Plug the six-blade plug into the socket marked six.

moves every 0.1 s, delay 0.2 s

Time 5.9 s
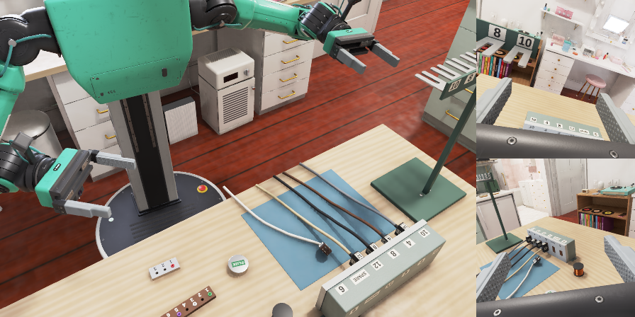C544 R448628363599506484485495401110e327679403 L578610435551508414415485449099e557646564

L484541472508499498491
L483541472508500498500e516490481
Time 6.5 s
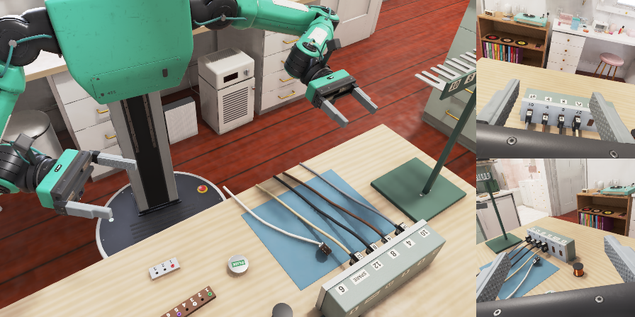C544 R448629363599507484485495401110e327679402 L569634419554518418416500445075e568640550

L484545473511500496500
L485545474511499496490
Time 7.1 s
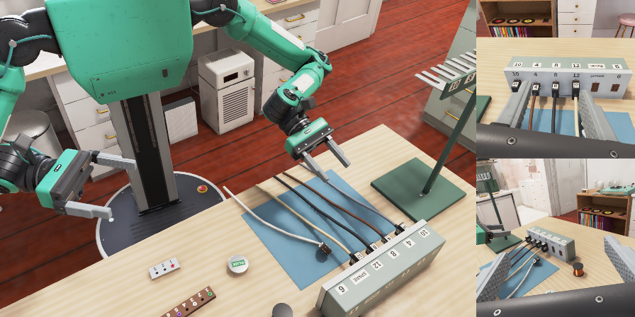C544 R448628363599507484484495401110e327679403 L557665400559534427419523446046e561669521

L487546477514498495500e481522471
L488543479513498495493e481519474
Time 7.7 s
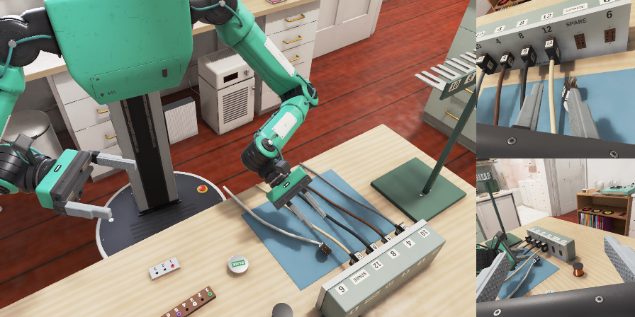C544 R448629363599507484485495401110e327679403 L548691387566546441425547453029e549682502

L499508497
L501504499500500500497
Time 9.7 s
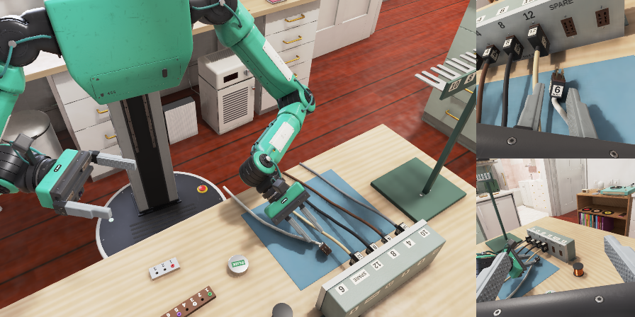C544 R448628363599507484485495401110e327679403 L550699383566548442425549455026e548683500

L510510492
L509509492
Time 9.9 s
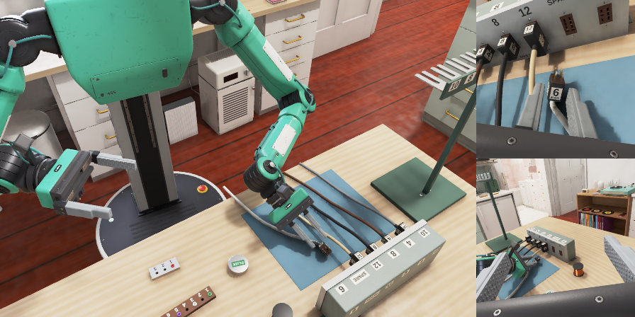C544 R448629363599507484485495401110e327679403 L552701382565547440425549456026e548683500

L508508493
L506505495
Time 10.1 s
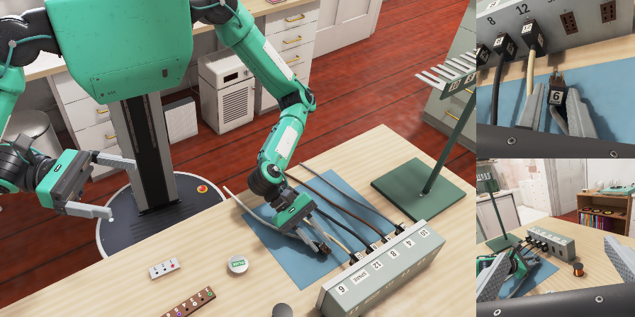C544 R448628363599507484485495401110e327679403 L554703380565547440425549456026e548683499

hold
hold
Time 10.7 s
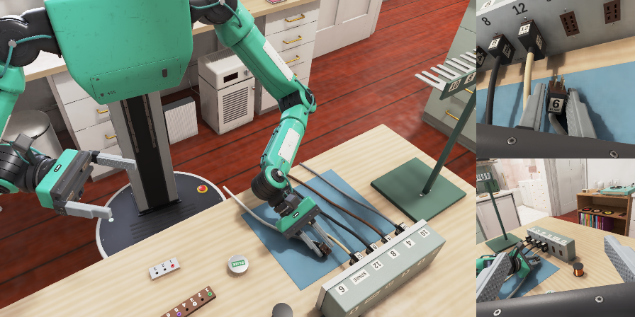C544 R448628363599507484485495401110e327679403 L556704379565546440425549456017e548682498

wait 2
L500499498502499504500
L499495496504498507500
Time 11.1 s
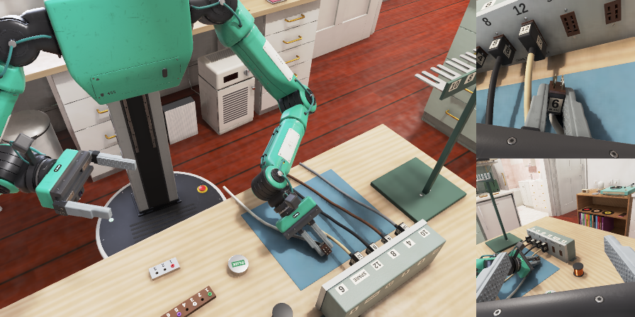C544 R448628363599506484485495401110e327679403 L556704378565546440425549456017e548682498

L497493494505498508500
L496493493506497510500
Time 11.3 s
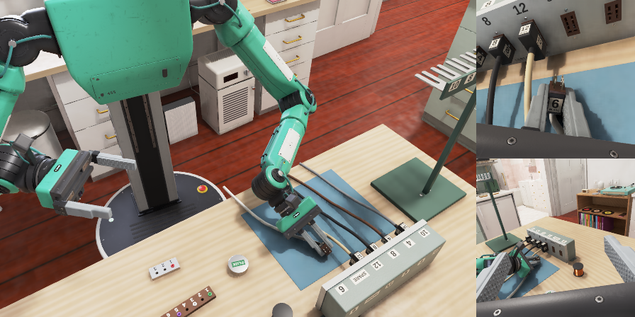C544 R448628363599507484485495401110e327679403 L556703378564550441423547456017e548682496

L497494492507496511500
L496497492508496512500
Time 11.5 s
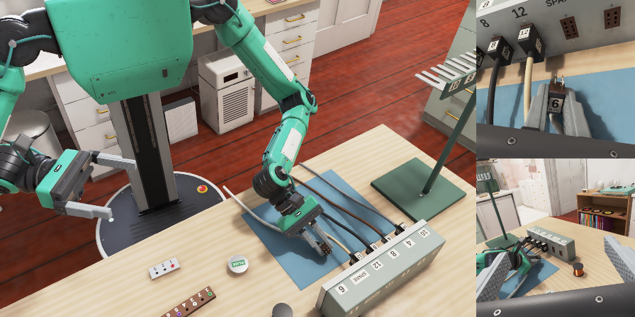C544 R448628363599507484485495401110e327679403 L554702377562556445421543456018e548682492

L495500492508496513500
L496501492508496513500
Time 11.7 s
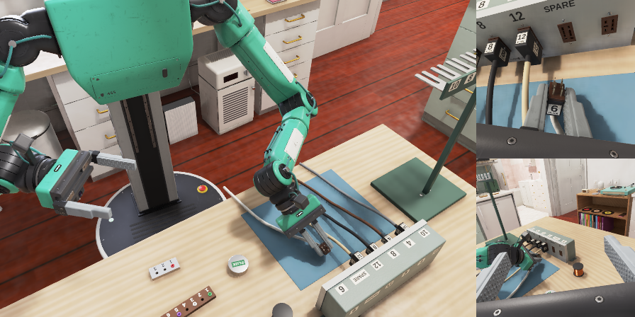C544 R448628363599506484485495401110e327679403 L553700375558564450419539456019e547681488

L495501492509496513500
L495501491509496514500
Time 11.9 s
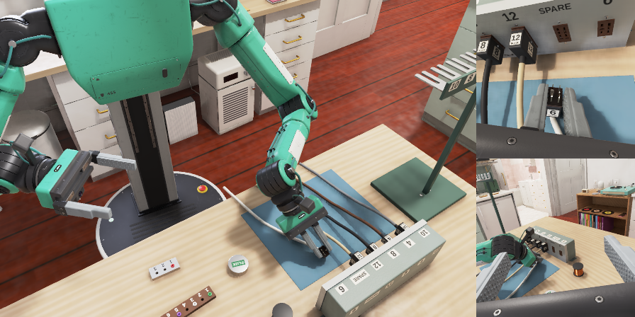C544 R448628363599507484485495401110e327679403 L552700374554571454417535456018e547681485

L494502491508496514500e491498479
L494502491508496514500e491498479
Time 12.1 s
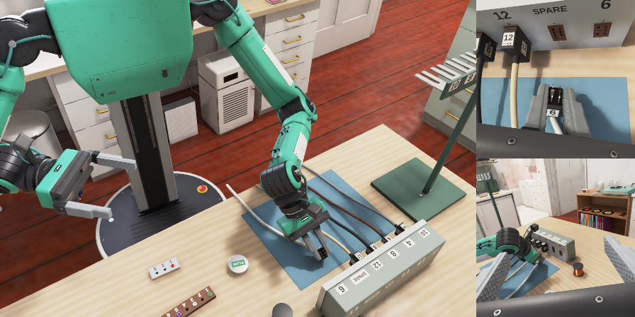C544 R448628363599507484485495401110e327679403 L551700372548579461415529456017e546680480

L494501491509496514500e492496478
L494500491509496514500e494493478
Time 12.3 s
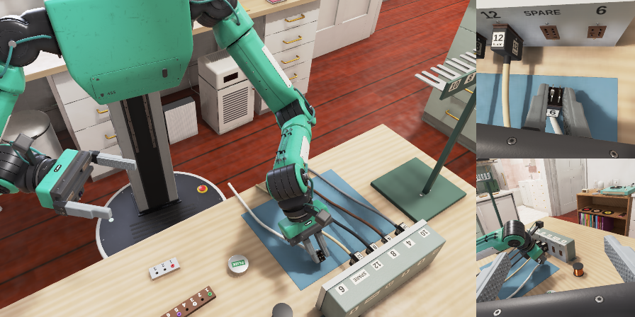C544 R448628363599507484485495401110e327679403 L549700370538587469414521454017e542679472

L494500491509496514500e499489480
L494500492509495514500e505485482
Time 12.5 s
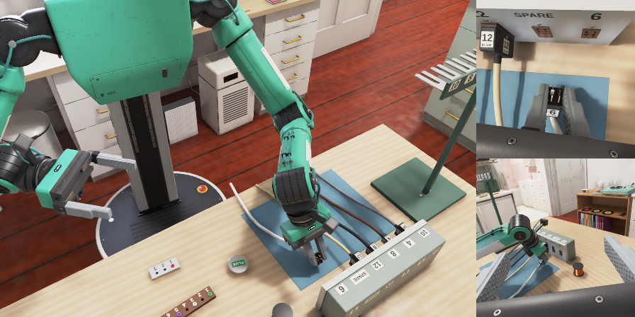C544 R448629363599507484485495401110e327679403 L548699369531591474413517453017e541678469

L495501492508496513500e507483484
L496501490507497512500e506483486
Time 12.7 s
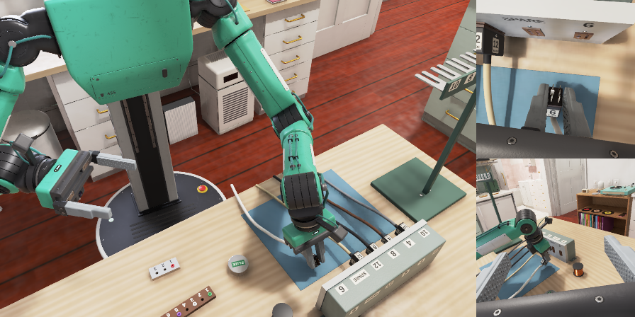C544 R448628363599507484485495401110e327679403 L546699367522596482413511452017e541676463

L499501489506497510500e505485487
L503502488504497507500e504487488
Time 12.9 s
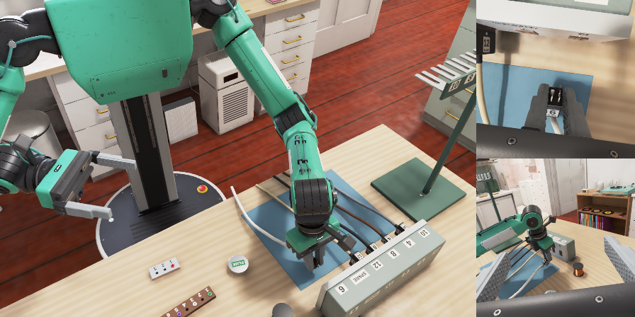C544 R448628363599507484485495401110e327679403 L544699365510599490414504449017e542669457

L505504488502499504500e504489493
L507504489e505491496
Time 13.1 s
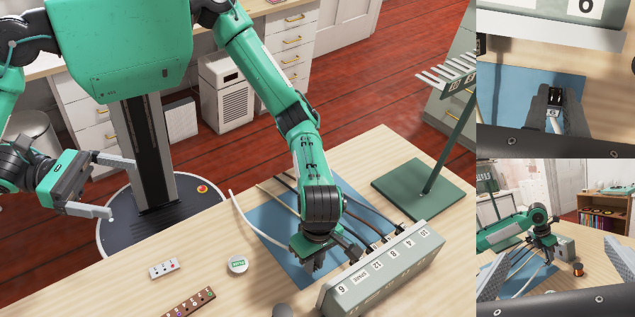C544 R448629363599507484485495401110e327679403 L544699363505600494415501448017e542668454

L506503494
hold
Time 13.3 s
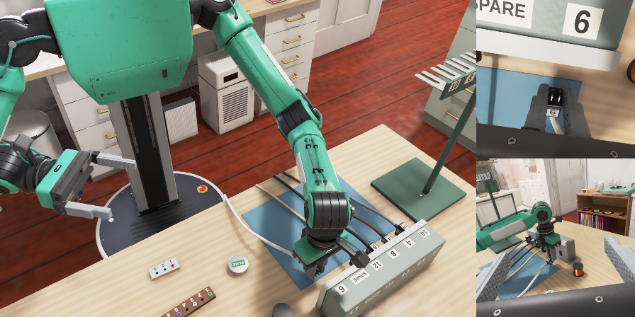C544 R448628363599507484485495401110e327679403 L545699360501600496415499447017e543663451

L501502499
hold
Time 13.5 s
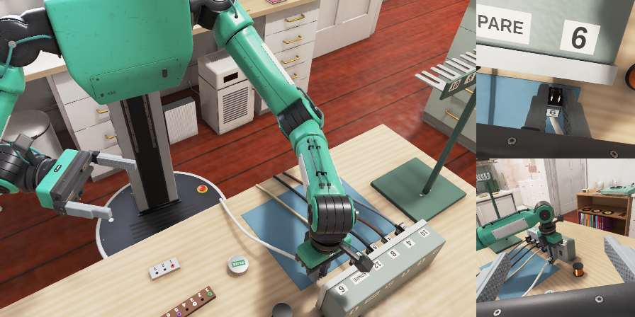C544 R448629363599507484485495401110e327679403 L546700359501600496415499447017e543663451

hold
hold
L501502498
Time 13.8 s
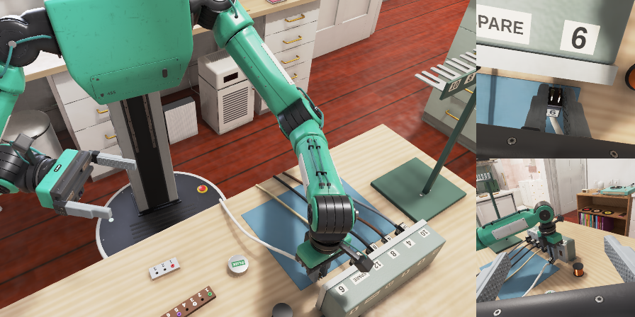C544 R448628363599507484485495401110e327679403 L546700359502600495415499447017e543663451

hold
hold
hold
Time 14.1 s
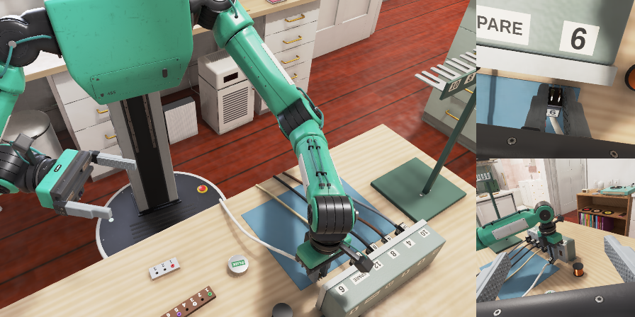C544 R448628363599507484485495401110e327679403 L545700359502600495415499447017e543663450

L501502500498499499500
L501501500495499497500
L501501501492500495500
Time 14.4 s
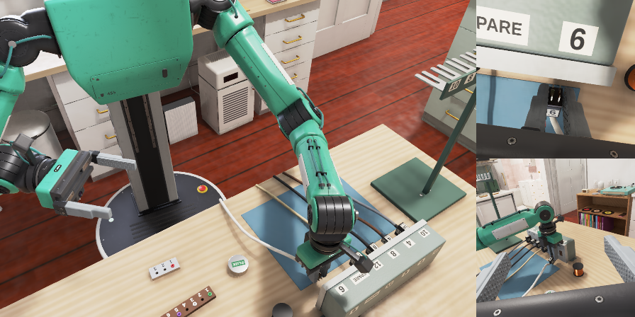C544 R448628363599507484485495401110e327679403 L545700359502600495415499447017e543663450

L500500502489500494500
L498501503487500492500
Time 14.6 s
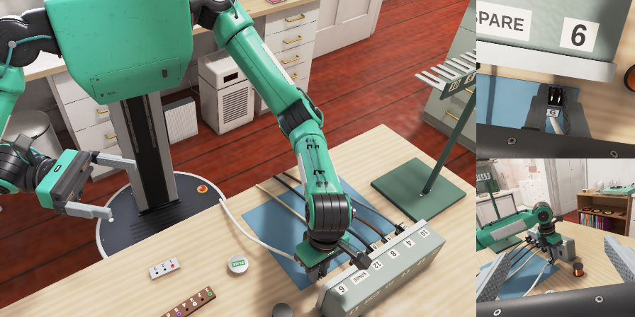C544 R448629363599507484485495401110e327679403 L545699359505599490416499446017e544666454

L499501503486500491500
L498501503486500492500
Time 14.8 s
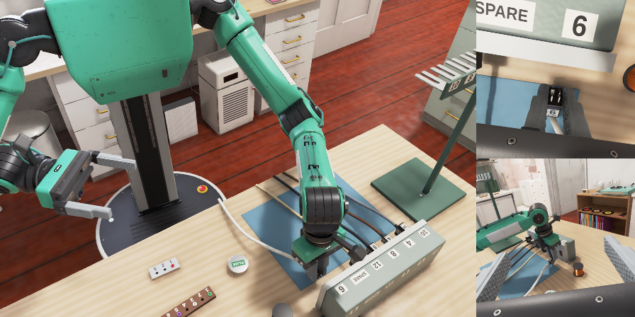C544 R448628363599506484485495401110e327679403 L545699360511598481416499446017e546669460

L498501504486500492500
L499502504486500491500
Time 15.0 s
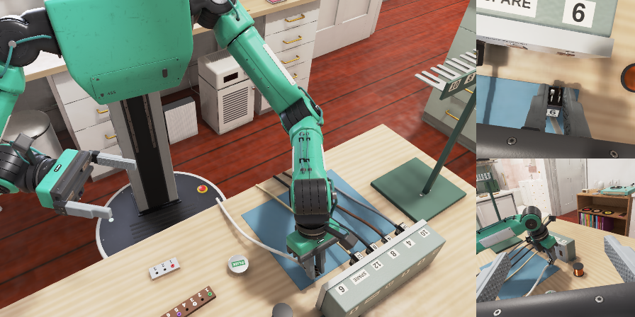C544 R448628363599506484485495401110e327679403 L545698360518594470416499446017e547672466

L498503504486500491500
L498503504486499491500
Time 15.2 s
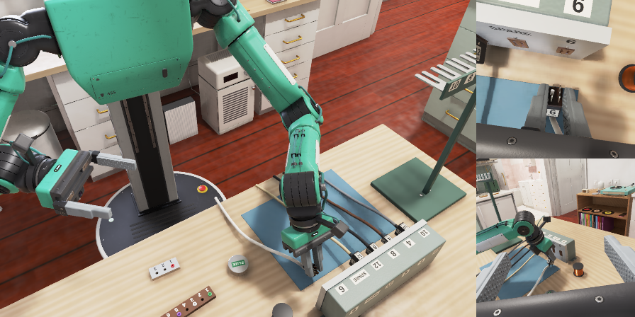C544 R448628363599507484485495401110e327679403 L544698362524589460416499446017e548674472

L498503504486499491500
L498504504486500491500e497513529
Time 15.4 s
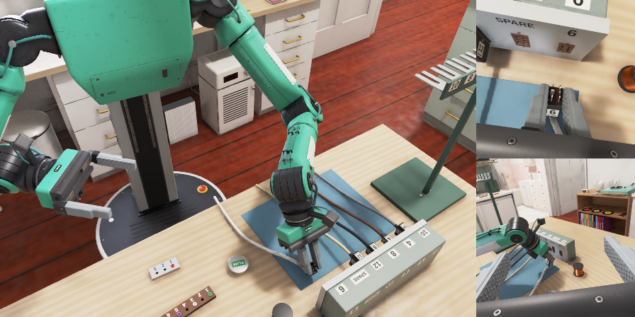C544 R448628363599507484485495401110e327679403 L544698362528584453416499446017e548675474

L497504504486500492500
L498504504488500493500
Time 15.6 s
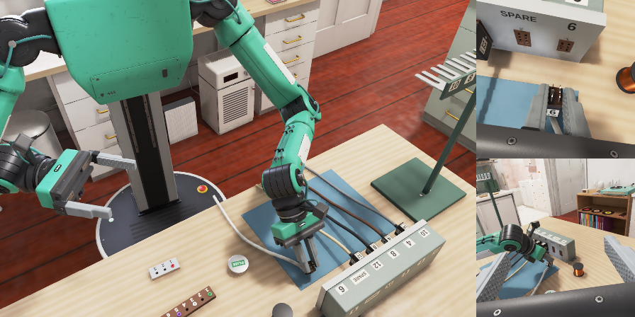C544 R448628363599507484485495401110e327679403 L543698363535576445416499446017e548678479

L499504503490500494500
L499504502493500495500
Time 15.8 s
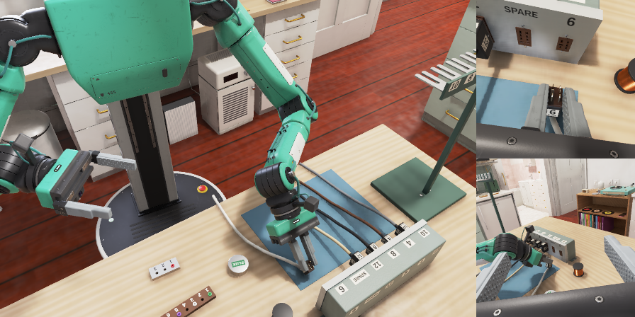C544 R448628363599507484485495401110e327679403 L542699365539567437416498446017e547681485

L500505501496500497510
L500505500498500499507
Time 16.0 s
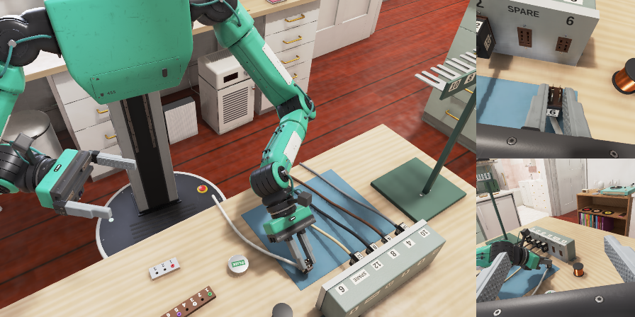C544 R448628363599506484485495401110e327679403 L542699366543558431416498446017e546683490

hold
hold
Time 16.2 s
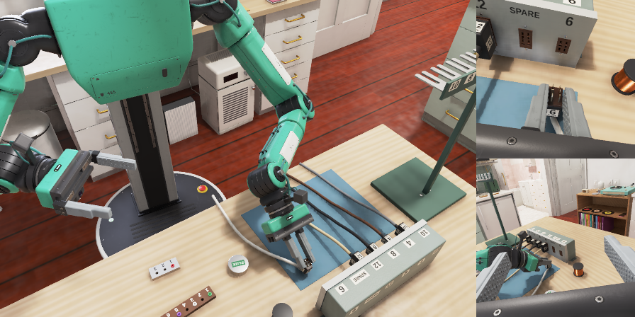C544 R448629363599507484485495401110e327679403 L541699366544556430416498446027e545683491

L501503500
L502507499
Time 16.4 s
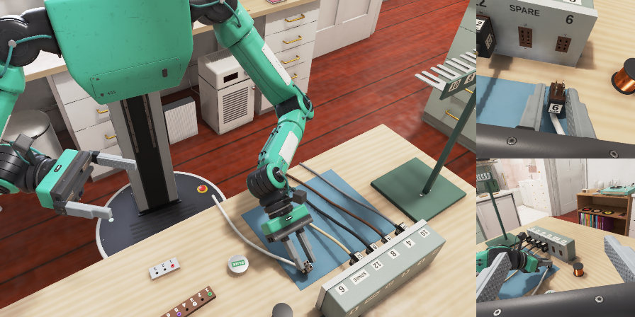C544 R448629363599507484485495401110e327679403 L541700366544555429416498446024e545683491

L502511498
L501512498
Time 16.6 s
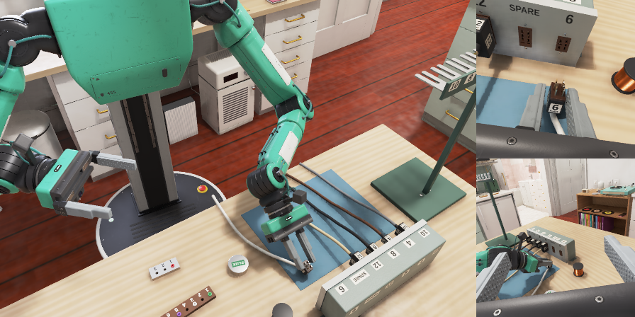C544 R448628363599506484485495401110e327679403 L541700366544556429416498446024e545683491

L501510499
L501506499
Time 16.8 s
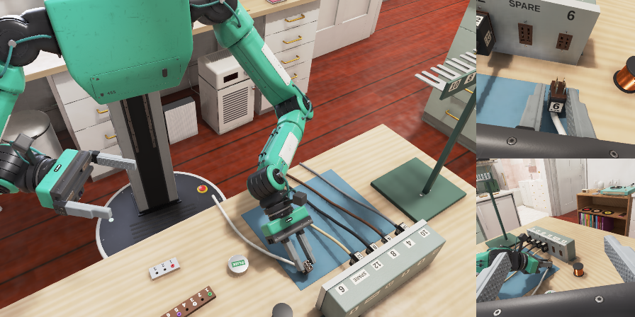C544 R448628363599507484485495401110e327679403 L541702366544556430416498446024e545684491

hold
L502502499
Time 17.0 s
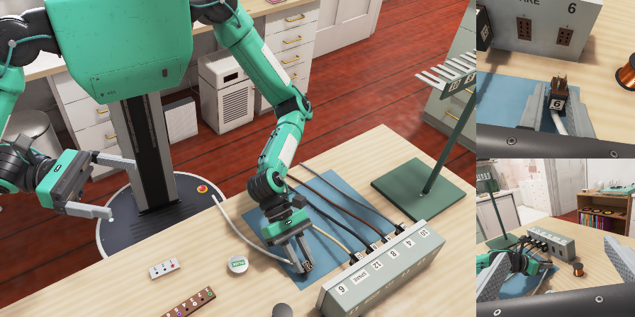C544 R448628363599507484485495401110e327679403 L541704365544556430416498446024e544684491

hold
hold
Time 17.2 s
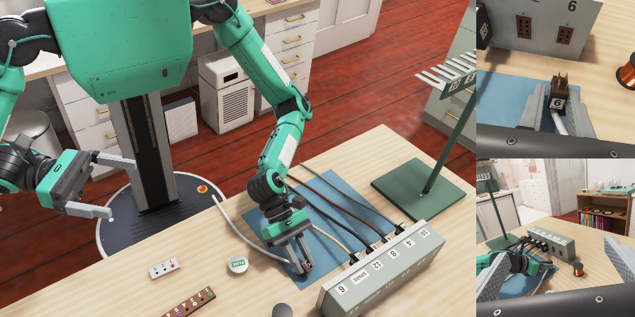C544 R448628363599507484485495401110e327679403 L541704365544556430416498446024e544684491

hold
L502500497501500499500
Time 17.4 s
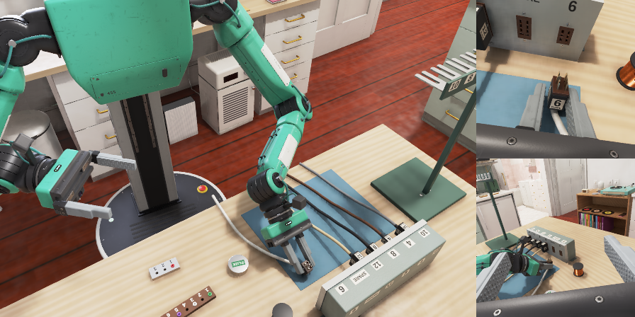C544 R448628363599507484485495401110e327679403 L541704365544556430416498446024e544684491

L503498495501500498495
L502500496501500499500
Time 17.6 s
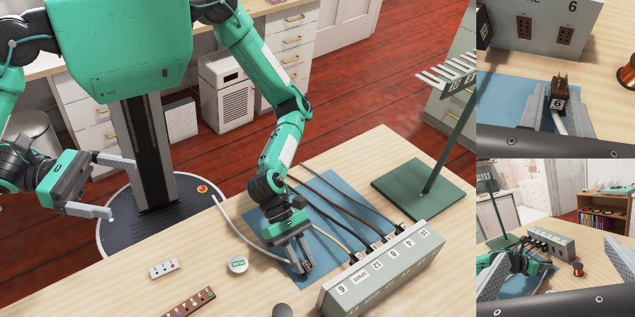C544 R448628363599507484485495401110e327679403 L541704365544556430416499446024e544684490

L501502499501500500495
hold
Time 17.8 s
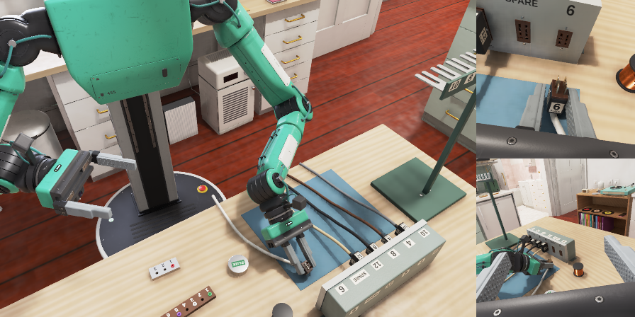C544 R448628363599507484485495401110e327679403 L542703364545556430416500446019e544684489

L501502499500500500495
L503503497
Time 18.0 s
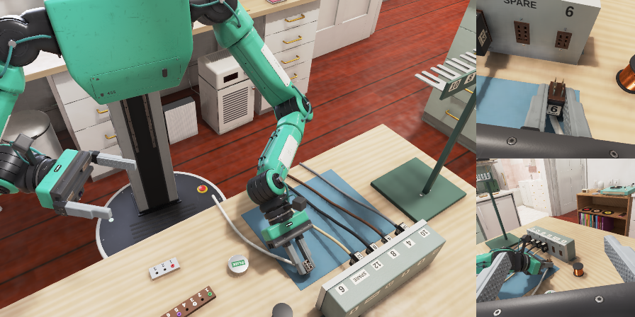C544 R448629363599507484485495401110e327679403 L542703364545556430416501446018e544684489

L504504495
L504506494499500500500
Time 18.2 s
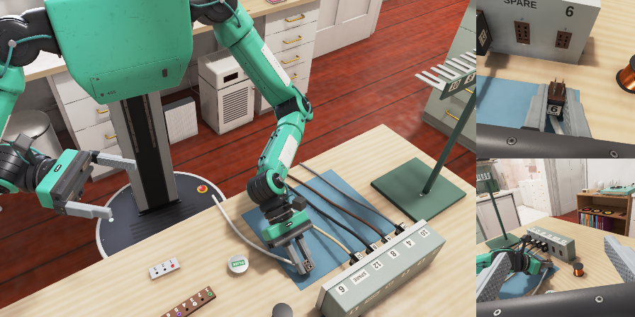C544 R448628363599507484485495401110e327679403 L542703364545556430416501446018e544684489

L504507494498500499500
L505507495498500499500
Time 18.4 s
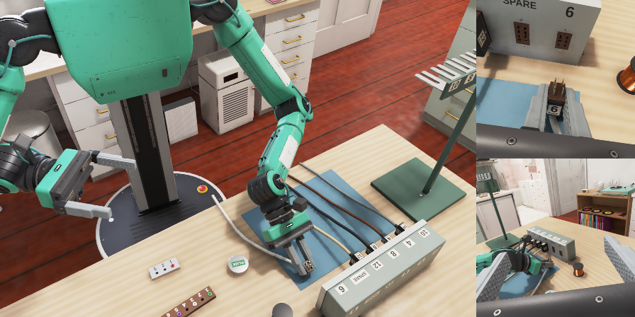C544 R448628363599506484485495401110e327679403 L542703363545556430416501446018e544684488

L504508495498500499500
L503507496498500499500
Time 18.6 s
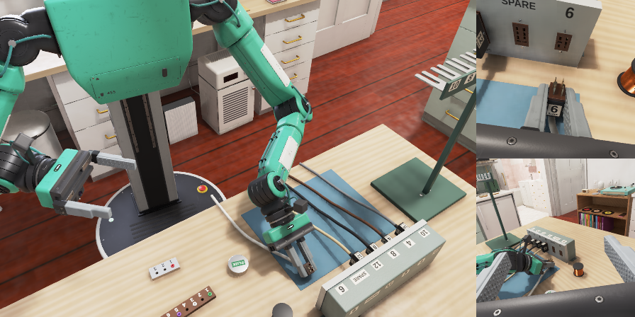C544 R448628363599506484485495401110e327679403 L543704363546554430416501446018e544684488

L503506497498500499505
hold
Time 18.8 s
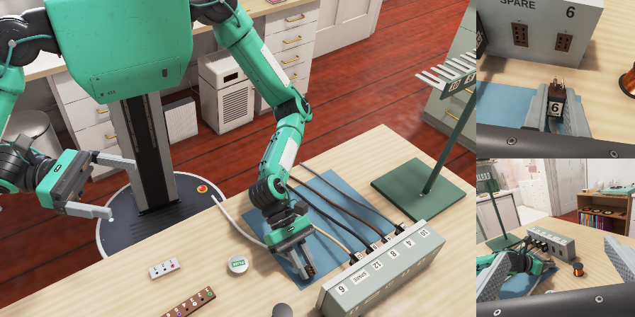C544 R448629363599507484485495401110e327679403 L543705362546553429416500446017e544684488

L502506498
hold
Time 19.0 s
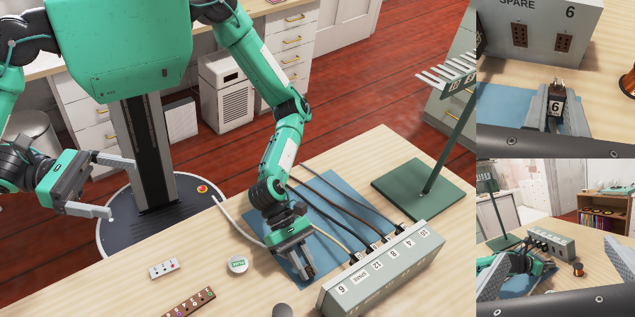C544 R448628363599506484485495401110e327679403 L543705361546552428416500446018e543684488

L502506498
hold
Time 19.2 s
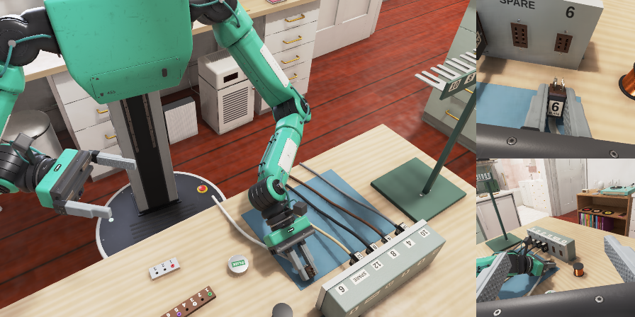C544 R448628363599506484485495401110e327679403 L543705361546552428416500446018e543684488

hold
L503504498503500502490
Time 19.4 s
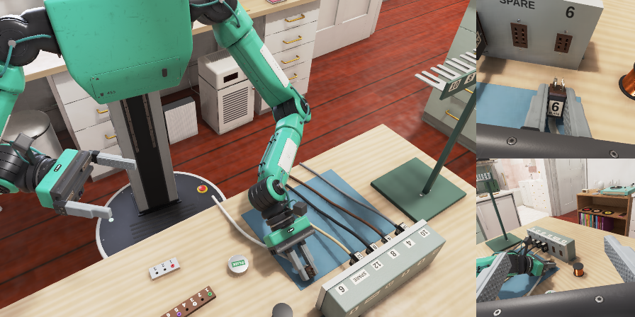C544 R448628363599506484485495401110e327679403 L543705361546551428416500446018e543684488

L503502498506500504500
L503498497508500505500
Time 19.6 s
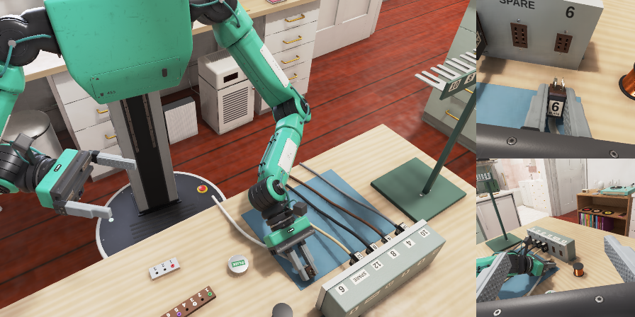C544 R448628363599506484485495401110e327679403 L543705361546552428416500446018e543684488

L503496497510500507500
L502496498512500508500
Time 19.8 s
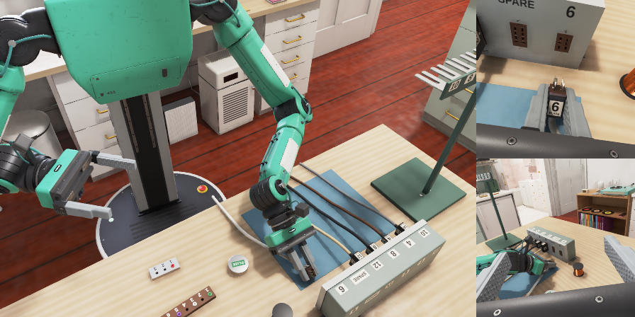C544 R448629363599507484485495401110e327679403 L544705361545556430416500446017e544683487

L502498498513500508500e504492485
L502498497514500509500
